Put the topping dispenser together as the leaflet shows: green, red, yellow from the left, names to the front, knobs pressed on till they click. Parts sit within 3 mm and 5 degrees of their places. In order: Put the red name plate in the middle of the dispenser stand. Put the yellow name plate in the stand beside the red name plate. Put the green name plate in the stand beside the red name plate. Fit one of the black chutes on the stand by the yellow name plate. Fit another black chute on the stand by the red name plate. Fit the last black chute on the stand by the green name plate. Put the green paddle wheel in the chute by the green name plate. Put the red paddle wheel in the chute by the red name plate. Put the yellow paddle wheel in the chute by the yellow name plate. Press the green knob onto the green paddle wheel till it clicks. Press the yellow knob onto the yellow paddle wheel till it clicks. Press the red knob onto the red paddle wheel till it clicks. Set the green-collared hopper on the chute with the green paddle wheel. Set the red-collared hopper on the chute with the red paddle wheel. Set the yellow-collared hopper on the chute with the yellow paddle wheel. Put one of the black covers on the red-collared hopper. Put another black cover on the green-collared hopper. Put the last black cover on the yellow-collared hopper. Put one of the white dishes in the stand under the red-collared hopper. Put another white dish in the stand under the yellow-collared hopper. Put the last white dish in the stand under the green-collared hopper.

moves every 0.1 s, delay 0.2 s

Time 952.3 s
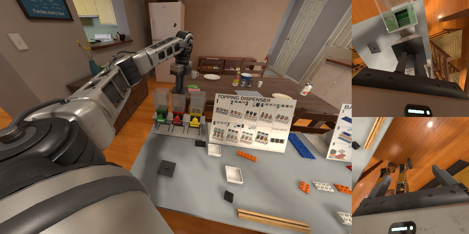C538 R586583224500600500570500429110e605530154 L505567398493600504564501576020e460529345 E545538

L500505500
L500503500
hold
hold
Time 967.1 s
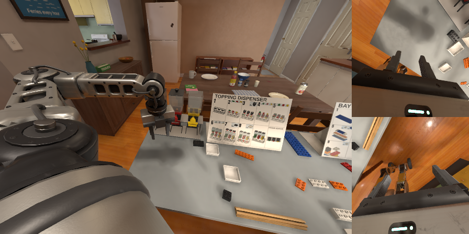C538 R587583224500600500570500429110e606529155 L484590334500600501596499529048e411533325 E545538

L501500500 B500500448
B500500440
L501500500501501501500 B500500433
B500500428
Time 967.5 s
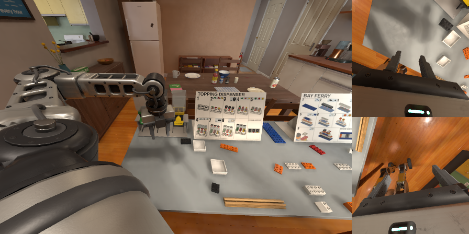C538 R586583224500600500570500429110e605529154 L484590334500600501596500529048e413533326 E545538

L500500500500500500500 B500500425
R500500499 L500500500 B500500422
B500500421
B500500421
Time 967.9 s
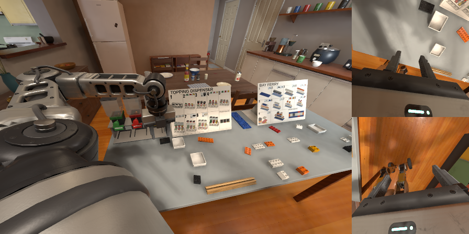C538 R586583224500600500570500429110e607529157 L484590334499600502596500529048e410533324 E545538

B500500422
B500500425
B500500430
B500500436
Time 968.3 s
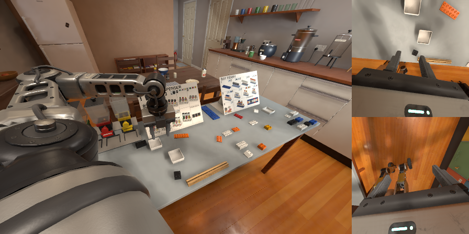C538 R586583224500600500570500429110e606530157 L485590334499600502596500529048e410533325 E545538

R500500501 B500500442
B500500450
B500500459
L499500500 B500500468
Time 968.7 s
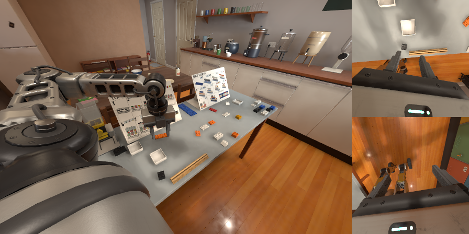C538 R586583224500600500570500429110e606530156 L485590334499600502596500529048e411533325 E545538

B500500478
B500500489
R500500501 L499500500 B501500497
B504500500
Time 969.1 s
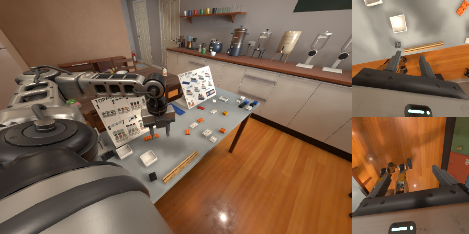C538 R586583224500600500570500429110e605529155 L484590334499600502596500529048e412533326 E545538

B509500500
B514500500
B519500499
B523500499
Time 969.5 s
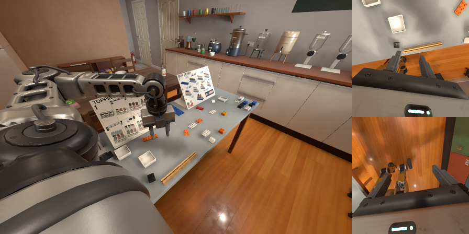C538 R587583224500600500570500429110e604529154 L484590334500600502596500529048e412533326 E545538

B527500499
B532500499
B536500499
B540500499
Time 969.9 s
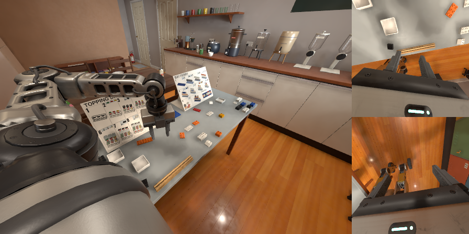C538 R587583224500600500570500429110e604529153 L484590334500600502596500529048e412533325 E545538

B544500499
B548500499
B551500499
B554500498
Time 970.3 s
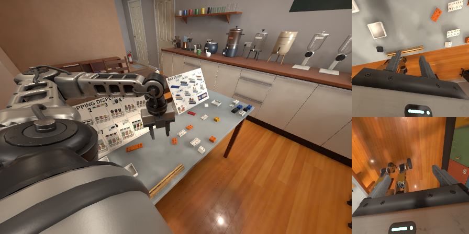C538 R587583224500600500570500429110e603529153 L484590334500600502596500529048e411533325 E545538

B557500498
B560500498
B563500499
B566500499
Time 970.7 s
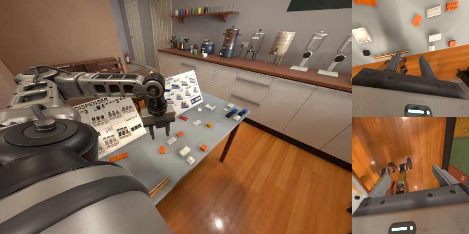C538 R587583224500600500570500429110e603529152 L484590334500600502596500529048e410533324 E545538

B568500498
B570499498
B571499498
B572500498
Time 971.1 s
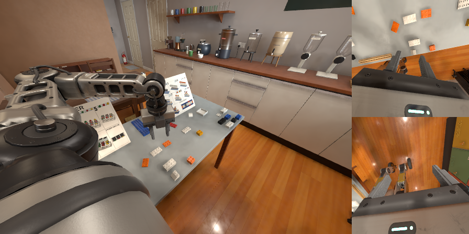C538 R587583224500600500570500429110e602529152 L484590334499600502596500529048e410533324 E545538

B573500498
B574500498
B575500498
B575500498
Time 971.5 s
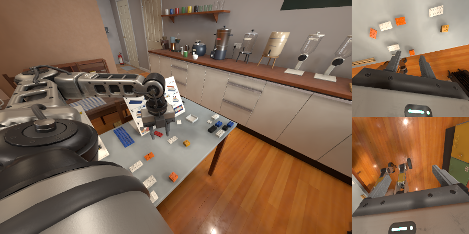C538 R587583224500600500570500429110e602529152 L484590334500600502596500529048e410533324 E545538

B575500498
B574500498
B573500498
B572500498
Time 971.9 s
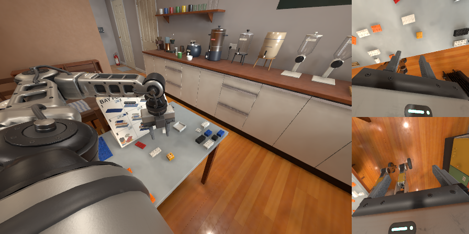C538 R587583224500600500570500429110e602529152 L484590334499600502596500529048e410533324 E545538

B571500498
B570500498
B568500498
B565500499
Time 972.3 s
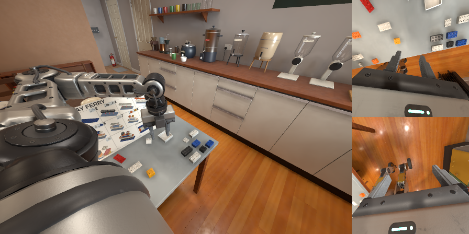C538 R587583224500600500570500429110e605529154 L484590334499600502596500529048e413533326 E545538

B563500499
B560500498
B557500498
B554500499
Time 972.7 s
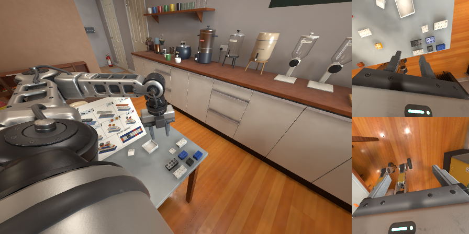C538 R587583224500600500570500429110e602529152 L484590334499600502596500529048e410533324 E545538

B551500499
B547499499
B543499499
B539500499
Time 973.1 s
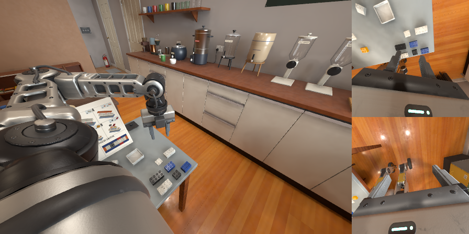C538 R587583224500600500570500429110e603529152 L484590334499600502596500529048e411533324 E545538

B536501499
B532500499
B527500499
B522500499
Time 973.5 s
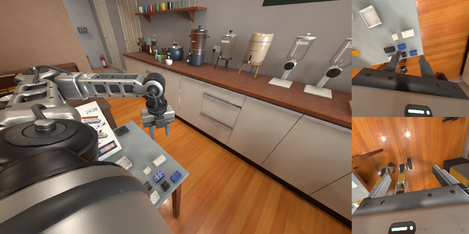C538 R587583224500600500570500429110e604529153 L484590334499600502596500529048e411533325 E545538

B517500499
B513500500
B509500500
hold
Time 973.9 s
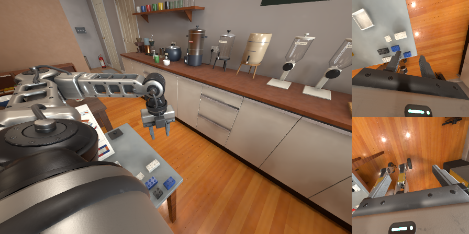C538 R587583224500600500570500429110e604529154 L484590334499600502596500529048e412533326 E545538

hold
hold
hold
hold
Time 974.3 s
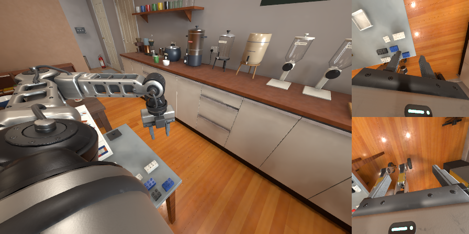C538 R587583224500600500570500429110e605529154 L484590334499600502596500529048e413533327 E545538

hold
hold
L497501502500502500500
L492502504499505501500
L484504508498508501500
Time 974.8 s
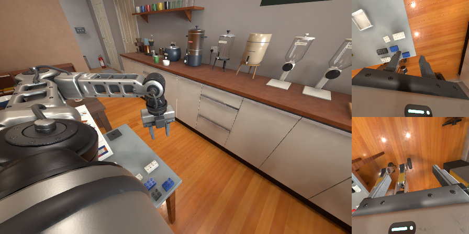C538 R587583224500600500570500429110e605529154 L484590334499600502596500529048e413533327 E545538

L478505511497512501500
L473506515496516502500
L470508517496518503500
L468509517496518503500
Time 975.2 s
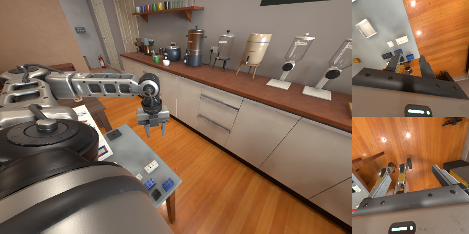C538 R587583224500600500570500429110e605529154 L478592337498600499599502517048e409531323 E545538

L468509517496518502500
L467509518497518502500
L467509519497518502500
L467510519496518502500
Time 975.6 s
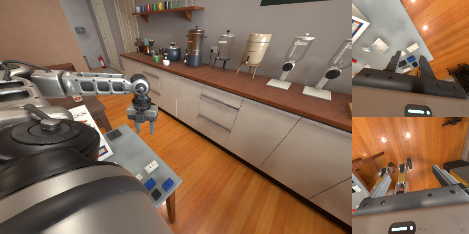C538 R587583224500600500570500429110e605529154 L464595345494600494599506490048e404528317 E545538

L467511519496518503500
L466512520496518503500
L466513521496519502500e500504501
L466514521497519502500
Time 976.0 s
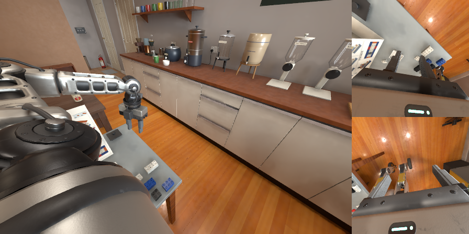C538 R587583224500600500570500429110e605529154 L452599352489599491594507467048e402526315 E545538

L467514522497518502500
L466515522496518503500
L466515523496519503500
L466516524497519502500
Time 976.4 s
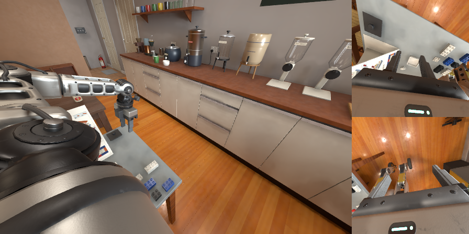C538 R587583224500600500570500429110e605530154 L437605361483598489581507442048e403527316 E545538

L466517524497518502500
L466518524496518503500
L466518525496518503500
L466519526497518502500
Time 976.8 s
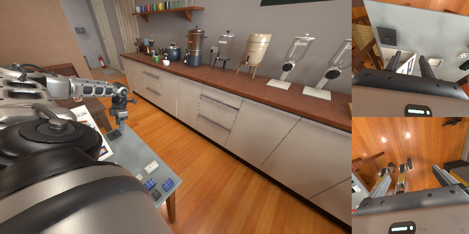C538 R587583224500600500570500429110e605530154 L420613373476596488559505419048e406530320 E545538

L467520525497518502500
L472522521497516502500
L478523516498512502500
L487520509
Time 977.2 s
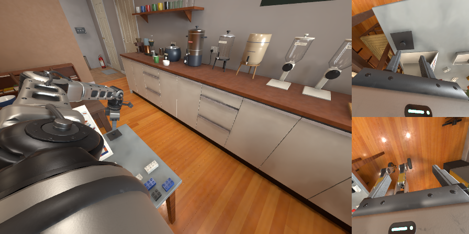C538 R587583224500600500570500429110e605530154 L405622384470595490535501406048e413536326 E545538

L495515503500502500500
L499508500
hold
hold
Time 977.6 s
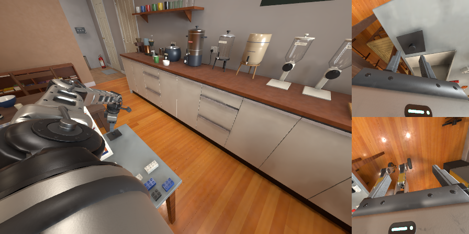C538 R587583224500600500570500429110e605530154 L398630388467594491525500403048e418542330 E545538

hold
L500500501
hold
hold
hold
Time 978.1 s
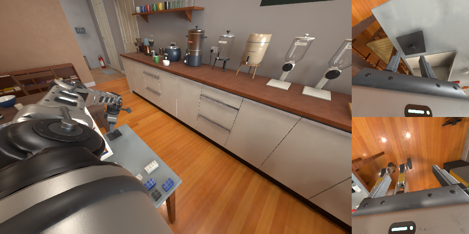C538 R587583224500600500570500429110e605530154 L398631388467594491525500403048e419543331 E545538

L500505498
L499511497
L497518497
L496522498501499500500
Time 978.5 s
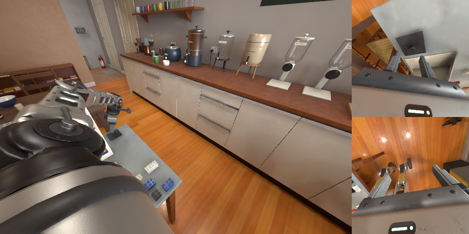C538 R587583224500600500570500429110e605529154 L398631388467594491525500403048e419543331 E545538

L498519498
L498512499
L499506500
hold
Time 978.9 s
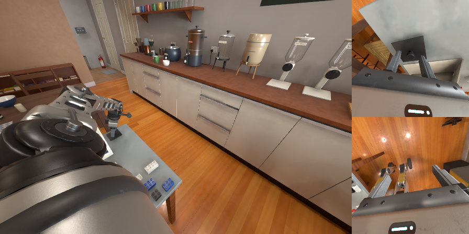C538 R587583224500600500570500429110e605529154 L397640387467594492525500403048e422548332 E545538

hold
L499499500500501500460
L499499500500501500460
L500500500500500500460
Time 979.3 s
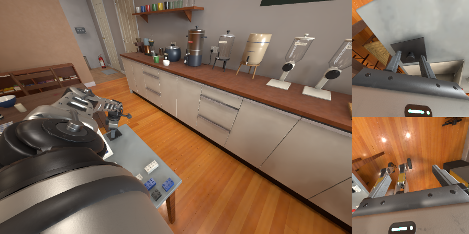C538 R587583224500600500570500429110e605530154 L397641387467594492525501403048e423549332 E545538

hold
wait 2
L500495500
L500487500
L500474500
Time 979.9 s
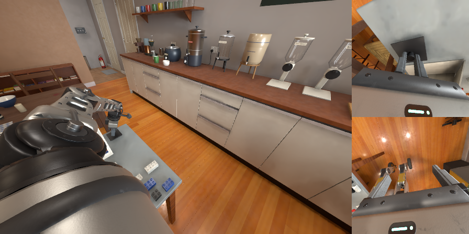C538 R587583224500600500570500429110e605530154 L397641387467594492525501403020e422549332 E545538

L500463500
L500454500
L500449500
L500447500
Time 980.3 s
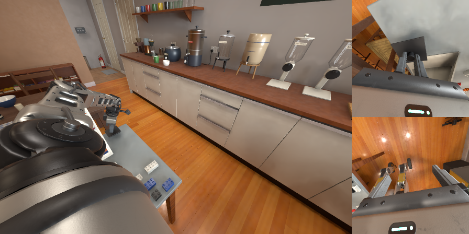C538 R587583224500600500570500429110e605529154 L397631387467594492525501403020e417541329 E545538

L500447500
L500447500
L500447500e490494490
L501447501499501500500
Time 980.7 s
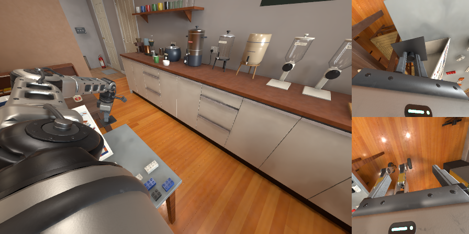C538 R587583224500600500570500429110e605529154 L397608387467594493525501403020e409532323 E545538

L502448501499502500500
L502449501
L503451502500502500500
L505461504500504500500
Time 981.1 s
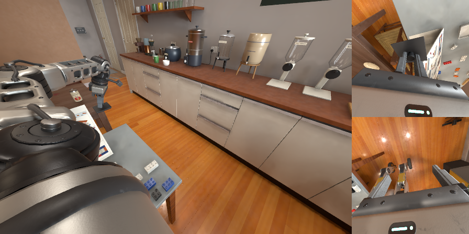C538 R587583224500600500570500429110e605529154 L397584387467594493523500403020e406529320 E545538

L508472506499506501500
L514479511499510501500
L519481515500514500500
L523482516500517500500
